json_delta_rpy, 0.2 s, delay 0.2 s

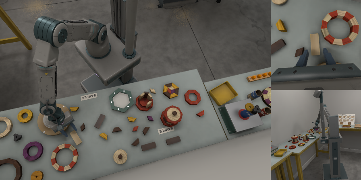R 492 341 53, 3 48 -88, 100 -6 1, 46. Base. Camera 364 645 1097, -28 -24 -93, -77 63 6

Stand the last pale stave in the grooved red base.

{"arm": {"position": {"x": -0.1, "y": 1.8, "z": -13.6}}}
